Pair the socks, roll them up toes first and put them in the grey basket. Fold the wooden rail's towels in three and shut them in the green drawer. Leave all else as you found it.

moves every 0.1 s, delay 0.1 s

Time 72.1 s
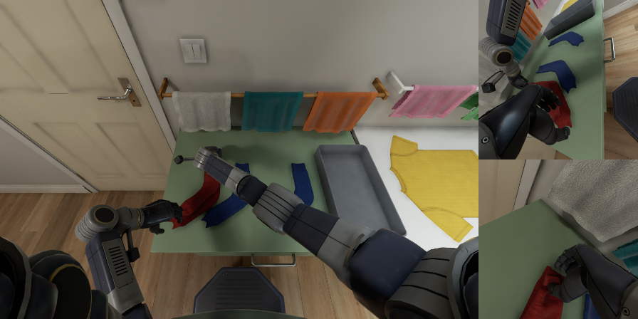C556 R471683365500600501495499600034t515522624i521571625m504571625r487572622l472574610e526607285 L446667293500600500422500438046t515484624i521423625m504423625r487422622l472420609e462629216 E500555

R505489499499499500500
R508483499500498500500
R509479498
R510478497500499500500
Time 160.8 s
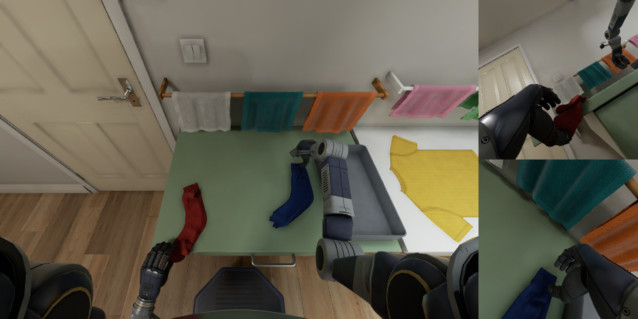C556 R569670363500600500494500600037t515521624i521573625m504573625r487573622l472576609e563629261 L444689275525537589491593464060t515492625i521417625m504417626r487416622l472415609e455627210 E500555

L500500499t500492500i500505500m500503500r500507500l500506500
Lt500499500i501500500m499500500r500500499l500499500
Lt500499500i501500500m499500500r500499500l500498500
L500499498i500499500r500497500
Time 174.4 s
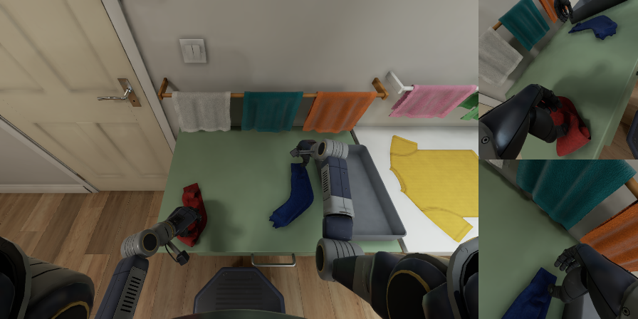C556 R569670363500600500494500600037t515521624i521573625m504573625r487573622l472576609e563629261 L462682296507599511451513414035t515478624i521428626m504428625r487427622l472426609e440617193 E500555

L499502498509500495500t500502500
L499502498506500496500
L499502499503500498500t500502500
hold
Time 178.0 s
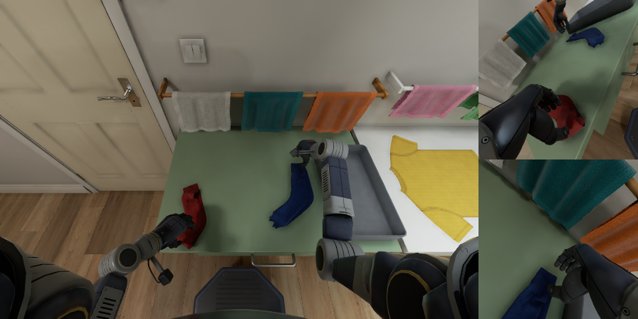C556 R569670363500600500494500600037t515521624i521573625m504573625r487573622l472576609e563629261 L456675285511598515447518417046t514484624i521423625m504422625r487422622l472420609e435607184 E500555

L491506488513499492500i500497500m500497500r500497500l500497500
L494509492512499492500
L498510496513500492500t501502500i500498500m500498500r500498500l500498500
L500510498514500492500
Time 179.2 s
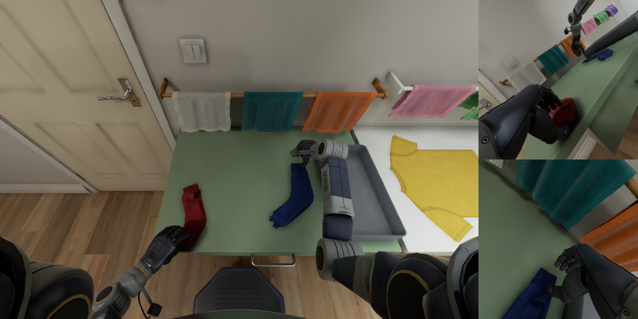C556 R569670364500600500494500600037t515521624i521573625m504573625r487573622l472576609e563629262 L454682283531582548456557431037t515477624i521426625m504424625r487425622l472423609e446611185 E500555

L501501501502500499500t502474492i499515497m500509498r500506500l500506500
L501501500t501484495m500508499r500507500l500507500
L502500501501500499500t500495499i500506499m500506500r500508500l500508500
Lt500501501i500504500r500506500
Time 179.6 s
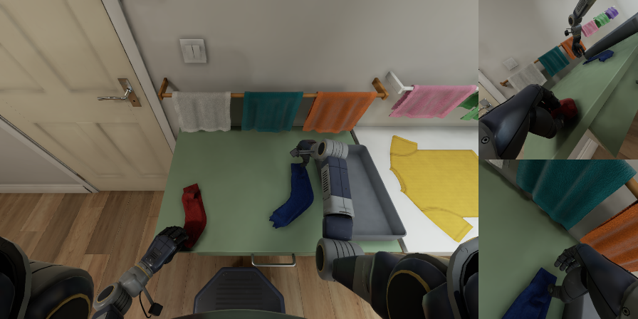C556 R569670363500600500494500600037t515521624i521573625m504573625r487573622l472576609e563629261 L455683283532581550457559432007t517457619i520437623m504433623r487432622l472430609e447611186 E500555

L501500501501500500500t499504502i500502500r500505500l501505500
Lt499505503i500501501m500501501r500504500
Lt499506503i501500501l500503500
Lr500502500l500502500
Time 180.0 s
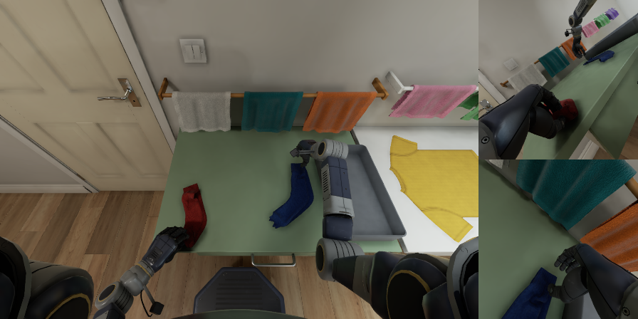C556 R569670363500600500494500600037t515521624i521573625m504573625r487573622l472576609e563629261 L455683284532580550457560432012t516464623i521438625m504436625r487439622l473436609e447612186 E500555

Lm500501500r500503500l500503500
Lt500502500l500503500
Lt500502500r500501500l500501500
Lt500504501i500498501m500499501r500497500l500497500
L500500499t499505501i500497501m500498501r500493500l500493500
L500500499501500499500t499505501i500496500m500497500r500493500l500493500
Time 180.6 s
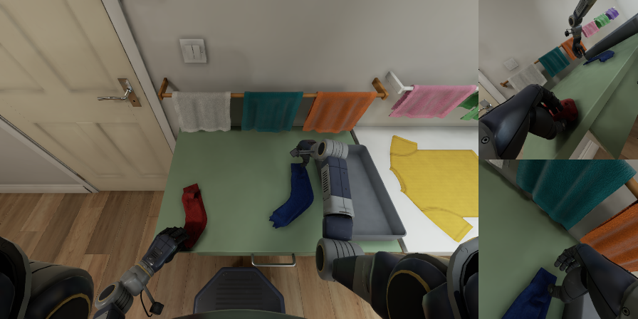C556 R569670363500600500494500600037t515521624i521573625m504573625r487573622l472576609e563629261 L455683284532580550457560432017t515468624i521437625m504436625r487439622l472437609e447612186 E500555

Lt500501500i500499500m501500500r500497500l500497500
L500500499m500501500
L500501499501500499500t500497500m500501500r500505500l500505500
Lt501489498i499505499m500502499l500505500
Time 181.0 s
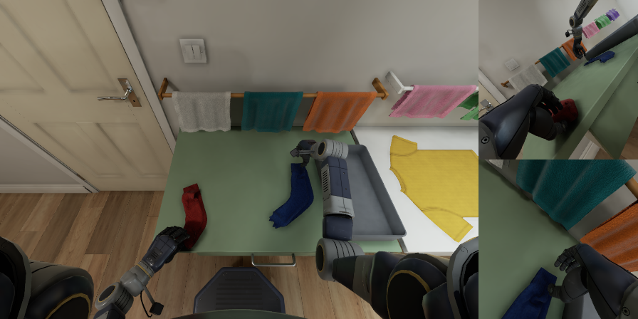C556 R569670363500600500494500600037t515521624i521573625m504573625r487573622l472576609e563629261 L455683284533579551458561433020t515470624i521435626m504435625r487436622l472434609e448613187 E500555

Lt502482494i499509497m500504498r500504500
L500500499501500500500t502479492i499511496m500506498r500503499l500502500
Li500509497l500502500
L500500499501500499500t501488495
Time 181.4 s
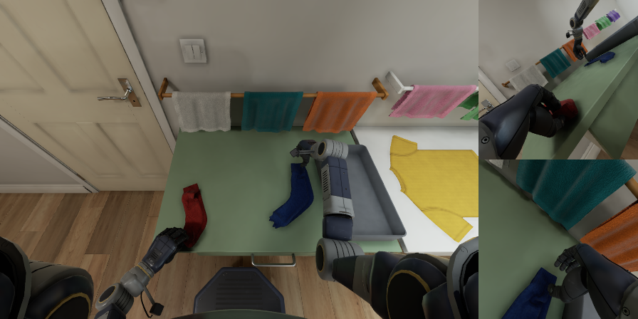C556 R569670363500600500494500600037t515521624i521573625m504573625r487573622l472576609e563629261 L455683284533579552458562434005t516459621i520440624m504439624r487440622l472438609e448613187 E500555

L500500499t501488495r500501500
L500500499501500499500t501487495m500503499
L500500499m500504499l500501500
L500500499501500500500i500510497r500501500
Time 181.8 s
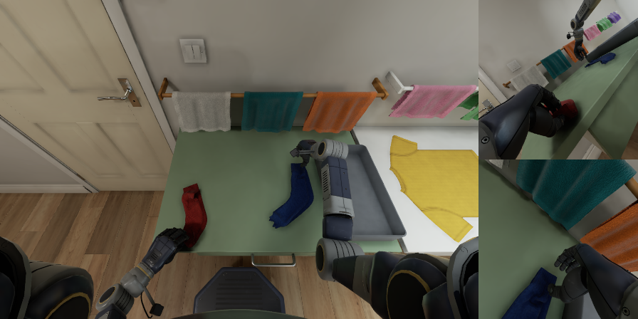C556 R569670363500600500494500600037t515521624i521573625m504573625r487573622l472576609e563629261 L455683284534577553459563435004t516458621i521439624m504439624r487442621l472439609e448613188 E500555

Lt501487495
Lr500501500l500501500
L500500499t501486495i499510497m501504499r500501500
hold
Lt501486494r500501500l500501500
Lt501485493i499512496m500505498r500502500l500502500
Lt501485494
hold
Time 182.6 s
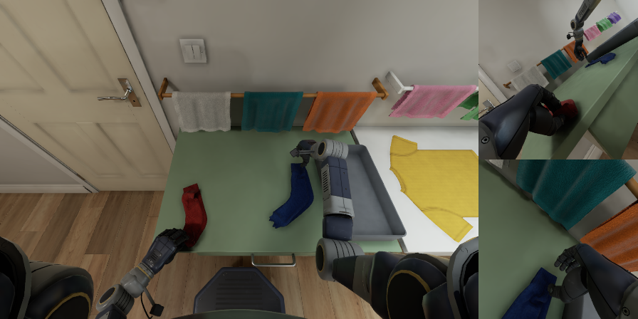C556 R569670363500600500494500600037t515521624i521573625m504573625r487573622l472576609e563629261 L455683284534577554459564435003t517458622i521439625m504441624r487445621l472443609e448613188 E500555

hold
Lm500505498
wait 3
L501498500498500501500
L501495501495500503500
L501493502492499505500
L502491503489499506500
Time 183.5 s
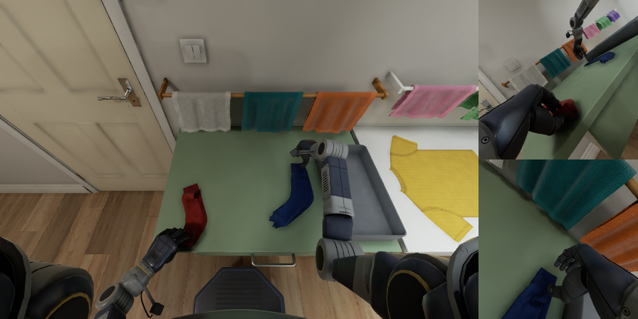C556 R569670363500600500494500600037t515521624i521573625m504573625r487573622l472576609e563629261 L455682284532581549457559432003t517458622i521439625m504441624r487445621l472443609e447611185 E500555

L502490504488499507500t501484493e476487491
L502490504487499509500i500512496e467486494
L503491504487499509500e461487500
L503491505487499508500e463491506
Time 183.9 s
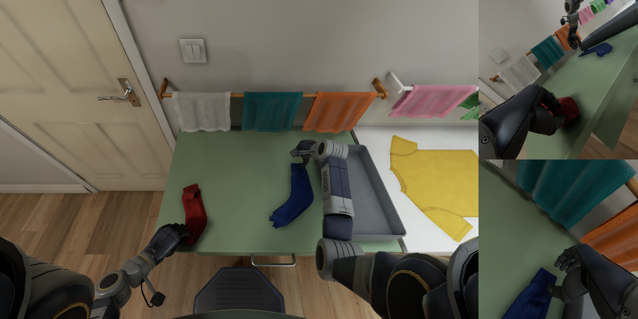C556 R569670363500600500494500600037t515521624i521573625m504573625r487573622l472576609e563629262 L456679286521592533452539421003t516458622i521440625m504441624r487445621l472443609e433605183 E500555

L504491505488499507500e474498509
L504491506489498507500i499512496m500505498e495507508
L504493505488498507500r500501500e515516508
L503494505486498508500
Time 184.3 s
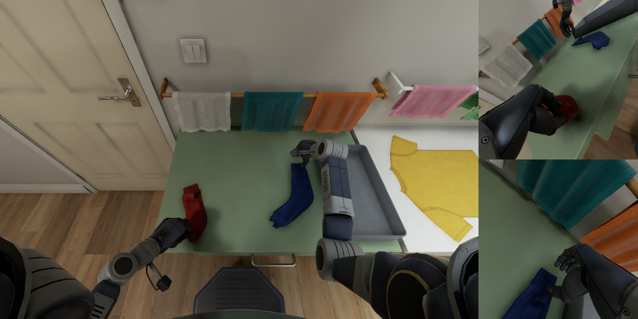C556 R569670363500600500494500600037t515521624i521573625m504573625r487573622l472576609e563629261 L457676288511598518450521416003t516459623i521440625m504441624r487445621l472443609e428606186 E500555

L503496505486498508500l501501500
L503497506486497508500
L503498506486498509500
L502499507486498508500
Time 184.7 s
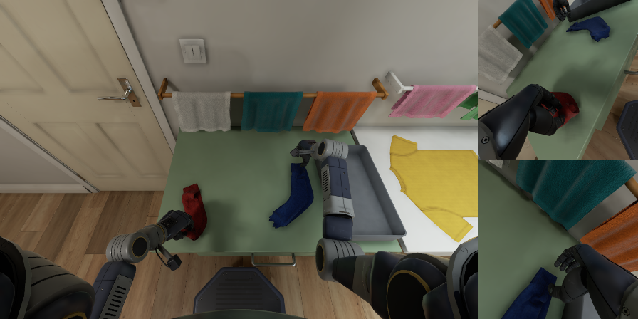C556 R569670363500600500494500600037t515521624i521573625m504573625r487573622l472576609e563629261 L458674290500600497452497413003t516459623i521441625m503441624r487446621l473444609e437616193 E500555

L504500507486498507500
L504500507486499508500
L504501507486499508500
L505501507486498507500
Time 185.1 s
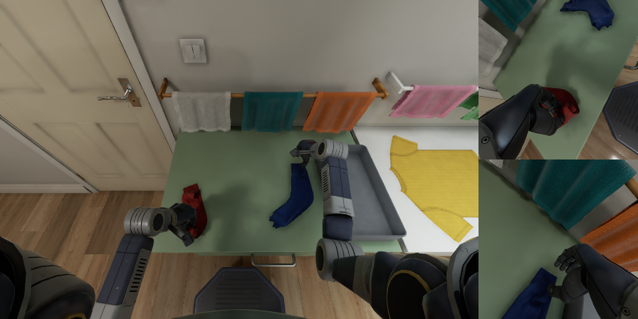C556 R569670363500600500494500600037t515521624i521573625m504573625r487573622l472576609e563629261 L459673292488596476456473414002t516459623i521441625m503442624r487446621l473444609e441625208 E500555

L505501507486498507500
L505501507486499507500
L505502507486499507500m501505499
L504504507486498507500
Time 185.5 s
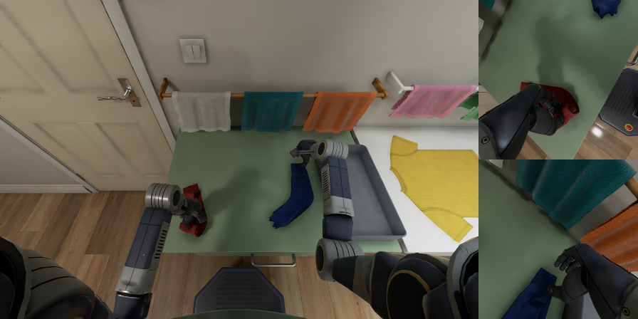C556 R569670363500600500494500600037t515521624i521573625m504573625r487573622l472576609e563629261 L461674295478586453463448423002t516459623i521441625m503442624r487446621l473444609e449632228 E500555

L504506508486498507500
L504507508486498506500t502483493i500512496
L504508507487497506500m500505498r500501500
L503509506488497506500t502482493i499512496l500501500
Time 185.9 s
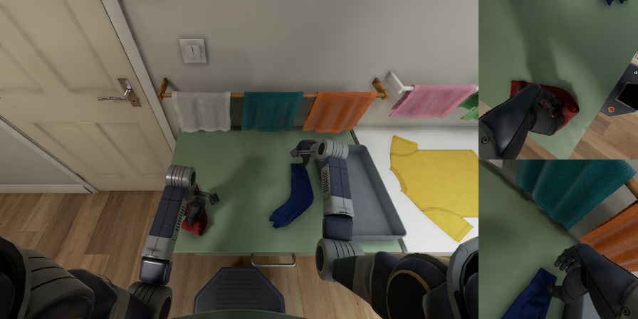C556 R569670363500600500494500600037t515521624i521573625m504573625r487573622l472576609e563629261 L462676298473571435472429435002t516459623i521441625m504442625r487446621l473444609e456632243 E500555

L502509504491498504500
L502508503494499503500
L501505501496499502500i499512496m500506498
Lt502481492r500501500
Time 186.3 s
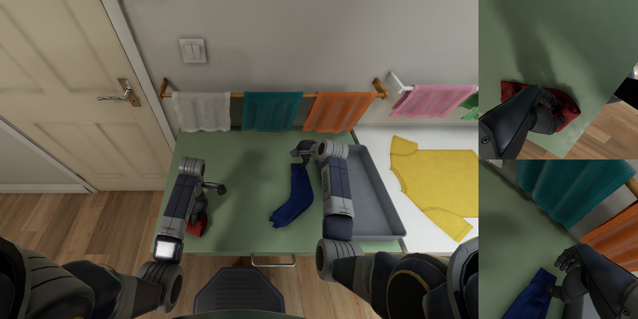C556 R569670363500600500494500600037t515521624i521573625m504573625r487573622l472576609e563629261 L463680300471559425478420445002t516459623i521441625m504442625r487447621l473445609e459631250 E500555

Ll500501500
Li500513496
hold
L500500499501500499500t502482493i500512496r500501500
L500500500503500498500t501485494i499510496m501505498l500501500
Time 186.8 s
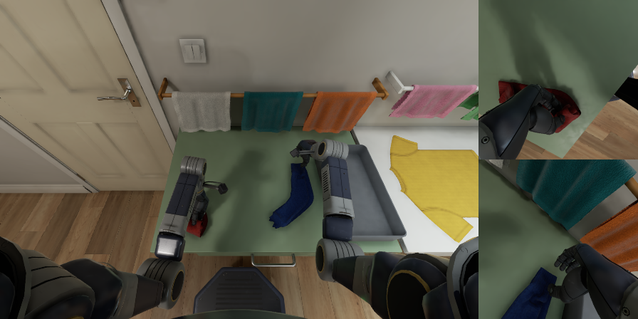C556 R569670363500600500494500600037t515521624i521573625m504573625r487573622l472576609e563629261 L463680300471559425479419445001t516459623i521442626m503443625r487447621l473446609e459631249 E500555

L500499500506500498500t501487495i499509496m501504498
L500499500509499497500t500491497i499507498m501503499r500499500l500499500
L500499501511499496500t500501499i500502499m500499499r500494500l500494500
L500500501513499495500t499507501i500499500m500497500r500492500l499492500
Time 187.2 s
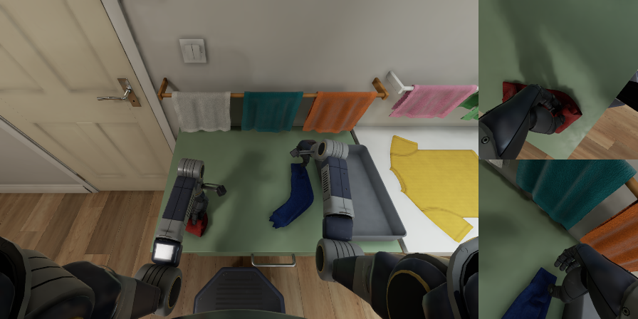C556 R569670363500600500494500600037t515521624i521573625m504573625r487573622l472576609e563629261 L464680301474568431476426437002t516459624i521442626m504443625r487448621l473446609e457632244 E500555

L500500501514499494500t499507501i500498500m500497500r500493500l500493500
L500499500514499494500t499509501i500495500m500495501r500494500l500493500
L500499500514499495500t500506500m500497500r500496500
L500499500514499495500i500496500m500496500r500495500l500496500
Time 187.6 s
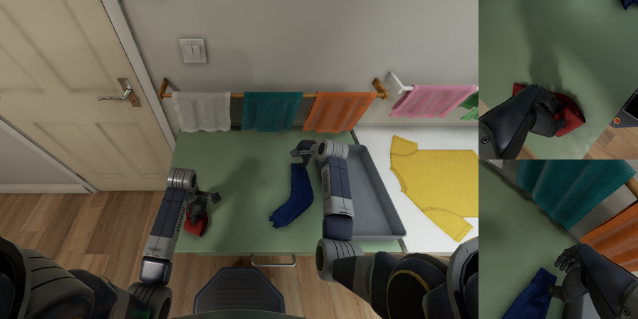C556 R569670363500600500494500600037t515521624i521573625m504573625r487573622l472576609e563629261 L464680302480581445472441424013t515467625i521440626m504439625r487439621l472437609e453632236 E500555

L500499500514499495500t500502500i500497500l500497500
L500499500515500494500t500503500i500497500m500497500r500496500l500497500
L500499500515500494500t500503500i500497500m500497500r500497500l500496500
L500499500515500495500t500503500i500497500m500497500r500497500
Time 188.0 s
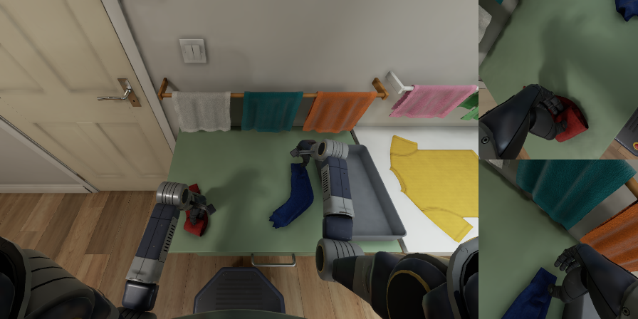C556 R569670363500600500494500600037t515521624i521573625m504573625r487573622l472576609e563629261 L465680303488594467468465412023t515472624i521434625m504434625r487434621l472432609e446630221 E500555

L500499499515500495500t500503500i500497500m500497500r500497500l500497500
L500500498514500494500t500503500i500497500m500497500r500497500l500497500
L499500498514500494500t501503500i500497500m500497500r500497500l500497500
L499500498515499495500t501503500i500497500
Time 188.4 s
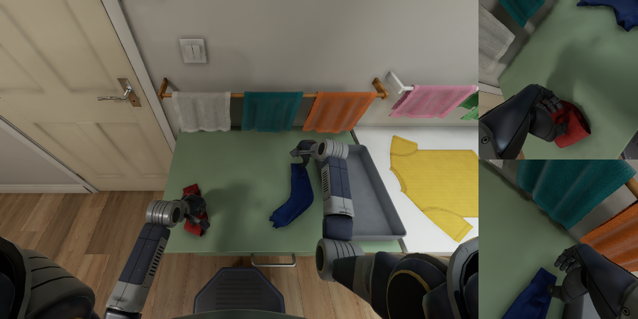C556 R569670363500600500494500600037t515521624i521573625m504573625r487573622l472576609e563629261 L465681304496599488466488407030t514476624i521431625m504431625r487430621l472428609e441626209 E500555

L499500498515499495500t500503500i500497500m500497500r500497500l500497500
L499501498515500494500t500503500m500498500r500498500
L499501497514500495500t500504500i500498500m500497500r500497500l500497500e484487483
L499498497508500497500
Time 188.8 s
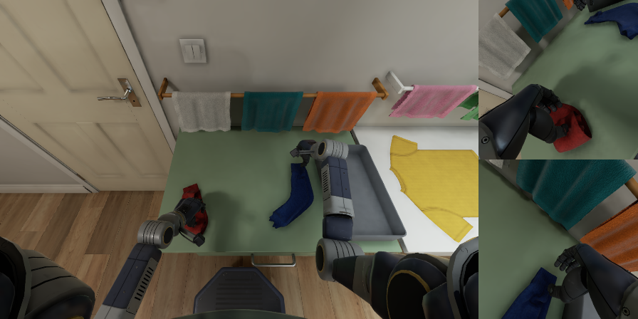C556 R569670363500600500494500600037t515521624i521573625m504573625r487573622l472576609e563629261 L465681305503600508467509406036t515479624i521428625m504428625r487427621l472425609e437621202 E500555

L499495498502500499500t500504500i500498500m500498500r500498500l500498500
L499491497498500501500
L499487496496500502500t501504500i500498500m500498500r500498500l500498500
L499487496496500502500t500501500
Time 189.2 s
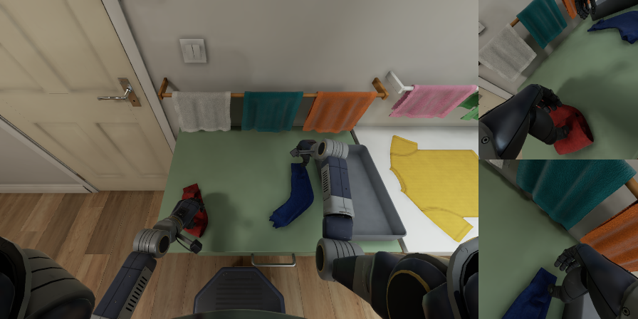C556 R569670363500600500494500600037t515521624i521573625m504573625r487573622l472576609e563629261 L465678303505599513467514407042t515483624i521425625m504425625r487425621l472423609e434619198 E500555

L499489496497500501500
L499494497498500500500t500499500
Lt500499500
hold
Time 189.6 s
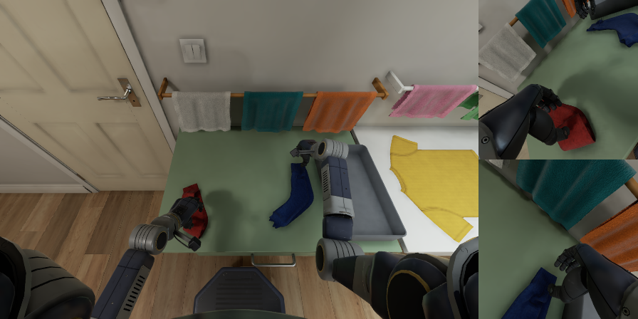C556 R569670363500600500494500600037t515521624i521573625m504573625r487573622l472576609e563629261 L464674302504600509467509406044t515483624i521424625m504424625r487423621l472422609e435619199 E500555

hold
hold
L500500494502500500500i500499500
L498500489504500499500t500501500i500498500m500499500r500499500l500499500
L496500485505501498500
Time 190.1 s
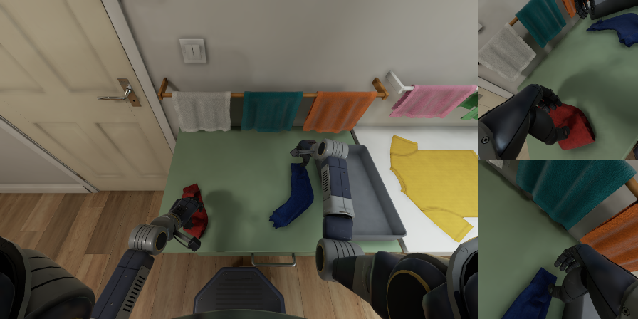C556 R569670363500600500494500600037t515521624i521573625m504573625r487573622l472576609e563629261 L464674302504599510467510406044t515483624i521424625m504424625r487423621l472421609e434618197 E500555

L496500482507501497500t500502500i500498500m500498500r500498500l500498500
L496500481508500497500
L496501482508500497500t500502500i500498500m500498500r500498500l501498500
L497502486509501497500
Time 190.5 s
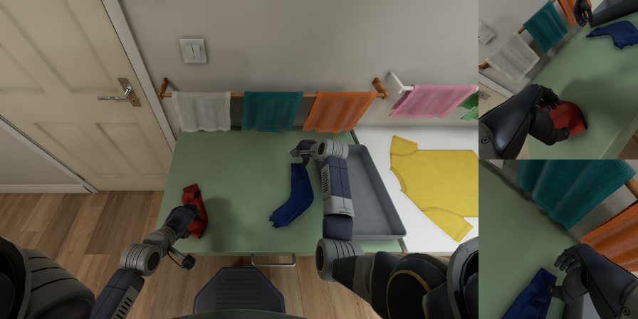C556 R569670363500600500494500600037t515521624i521573625m504573625r487573622l472576609e563629261 L463674295507598519467521408047t515484624i521422625m504422625r487422621l472420609e429610189 E500555

L498503491510501497500t500502500m500498500r500498500l500498500
L498505494512500496500m500499500l500499500
L498508495513500495500i500499500m500499500l500499500
L498510496514500494500t500501500
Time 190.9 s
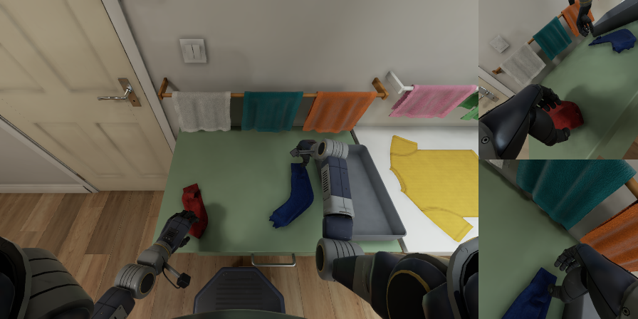C556 R569670363500600500494500600037t515521624i521573625m504573625r487573622l472576609e563629261 L462676291512593534467537413051t515486624i521421625m504420625r487420621l472418609e419603188 E500555

L499511497514500494500
L499509497513500495500
L500506498512500496500t500499500r500502500l500503500
L501504499508500497500t500494500i499503500m500502500
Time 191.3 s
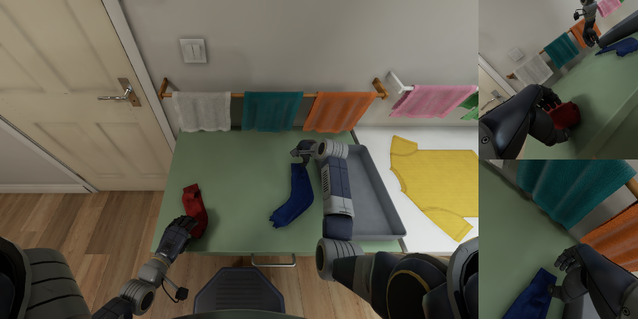C556 R569670363500600500494500600037t515521624i521573625m504573625r487573622l472576609e563629261 L461680291520583552471556422052t515487624i522420625m504420625r487419621l473417609e411603194 E500555

Lt500496500m500504500r500503500
L501501501502500500500t500496500m500502500r500504500l500503500
L501502502502500500500t501490498i500506499m500504499r500505500l500505500
L501502501502500499500t500499500i500501500m500501500
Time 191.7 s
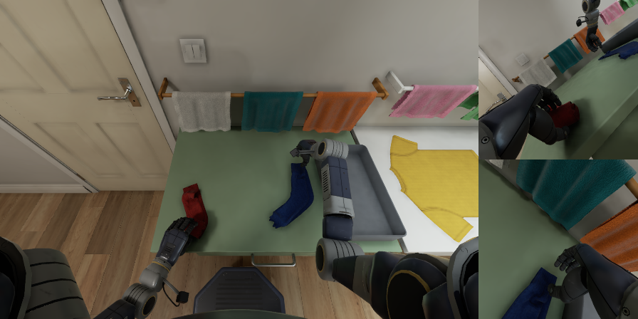C556 R569670363500600500494500600037t515521624i521573625m504573625r487573622l472576609e563629261 L462681291522578559473563427044t515482624i521423625m504423625r487423621l473421609e411605197 E500555

L501501501502500499500t500494500i500504500m500503500r500505500l500505500
L501501502t501488498i500507499m500505499r500505500l500504500
L501501502502500500500t502479495i500512498m500508499
L501501501502500499500t501481495i500512498m500508499r500504500l500504500
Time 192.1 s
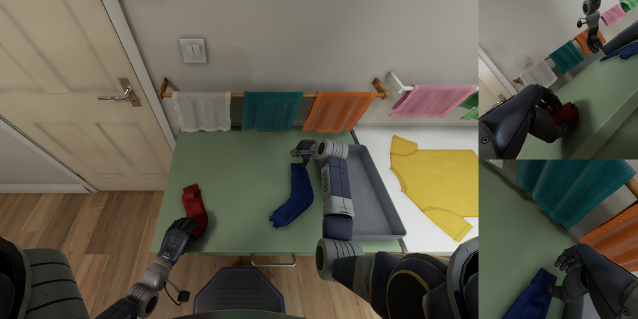C556 R569670363500600500494500600037t515521624i521573625m504573625r487573622l472576609e563629261 L462682292523576561473565429032t515474624i521428625m504426625r487429621l472427609e411606198 E500555

L501501500502500499500t501487496i500509498m500507499r500505500l500505500
Lt500492498i500507499m500506499r500506500l500506500
L500501499501500500500t500493498i500507499m500506499r500506500l500505500
Ll500504500
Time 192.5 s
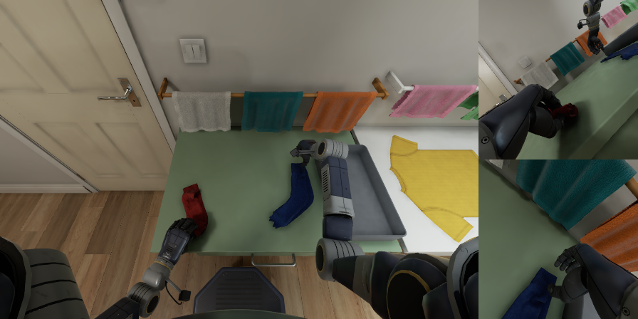C556 R569670363500600500494500600037t515521624i521573625m504573625r487573622l472576609e563629261 L462682293524574563474567431006t517458620i521438624m504436624r487436621l472433609e412608199 E500555

L500501500502500499500t500492497i500508498m500505499r500504500l500504500
Li500508498
L500501500t501491497i499509498r500502500l500503500
L500501499501500500500t501490496m501504499r500502500
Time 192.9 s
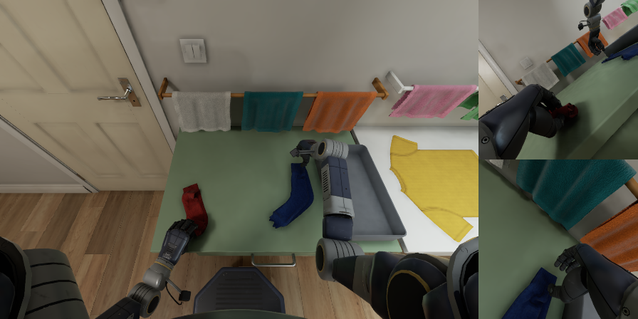C556 R569670363500600500494500600037t515521624i521573625m504573625r487573622l472576609e563629261 L462683293524573564474569432004t517458620i521439624m504438624r487440621l472438609e412608200 E500555

Li499509497m501505499l500502500
L501500499501500499500t501489496i500510497r500502500
Lm500505499l500501500
L500501499501500500500t501488496r500502500l500501500
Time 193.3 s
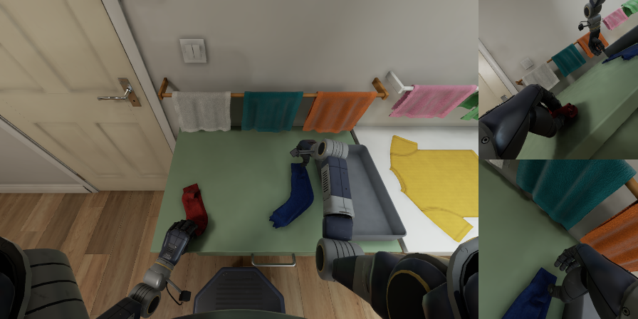C556 R569670363500600500494500600037t515521624i521573625m504573625r487573622l472576609e563629261 L463683293525571565475570433004t517458621i521439625m504440624r487442622l472440609e412609200 E500555

Lt500487495i500511496m500505498l500502500
Lm500506498r500502500
Li499512496
hold
hold
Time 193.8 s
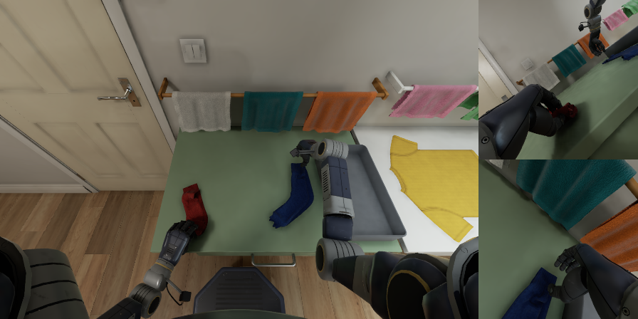C556 R569670363500600500494500600037t515521624i521573625m504573625r487573622l472576609e563629261 L462683293525571566475570433003t517458621i521439625m504441625r487444622l472442609e412609200 E500555

Ll501501500
Lt501486495r500501500
Li500512496
hold
Li500513496m500506498r500501500l500501500
Lt500486494
hold
Li499514495m501507497r500501500l500501500
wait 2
L501498500498499501500
L501496501495498502500
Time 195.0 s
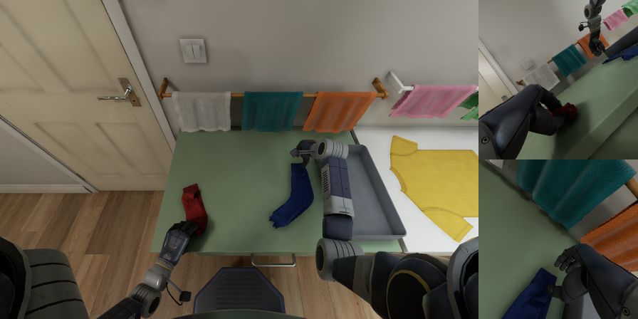C556 R569670363500600500494500600037t515521624i521573625m504573625r487573622l472576609e563629261 L463683293524572565475569432002t517458622i521439626m504441625r487446622l473445609e413609200 E500555

L501493501492498503500t500485493
L501491502489497503500
L501490503487497504500
L502490503486497505500
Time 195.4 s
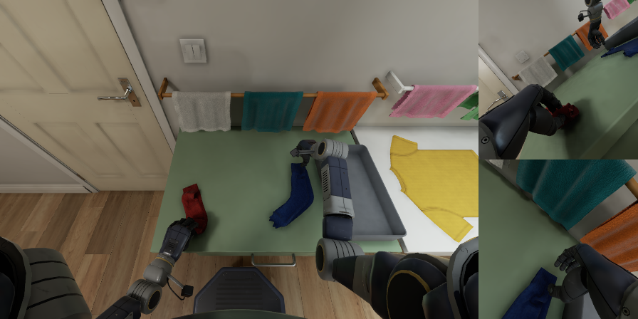C556 R569670363500600500494500600037t515521624i521573625m504573625r487573622l472576609e563629261 L463680294518583553475556421002t517458622i521440626m504442625r487446622l473445609e415606193 E500555

L502491504486496505500
L502492504485496505500r500501500
L503491504485497504500
L503491504485496503500
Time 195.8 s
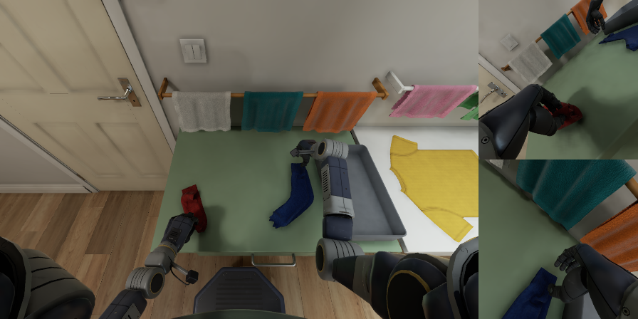C556 R569670363500600500494500600037t515521624i521573625m504573625r487573622l472576609e563629261 L463677295509594534476535410002t517459622i521440625m504442625r487446622l473445609e433608186 E500555

L502493505485495503500
L501493506485495503500
L501494506484495502500
L500495506484495502500m500506498
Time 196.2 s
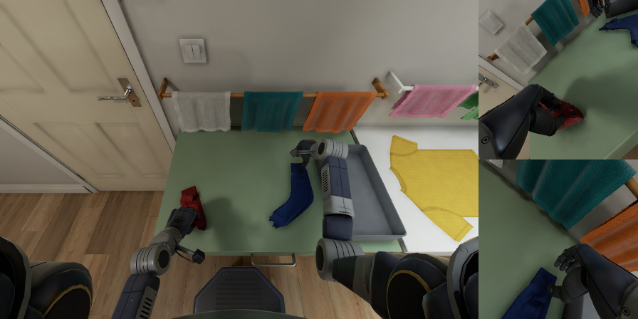C556 R569670363500600500494500600037t515521624i521573625m504573625r487573622l472576609e563629261 L463674297503599515482516403002t517459622i521440625m504442625r487447622l473445609e452613187 E500555

L500496506485496503500
L500497507485496503500e509519530
L500499507485495502500t501483493
L500500506485494501500
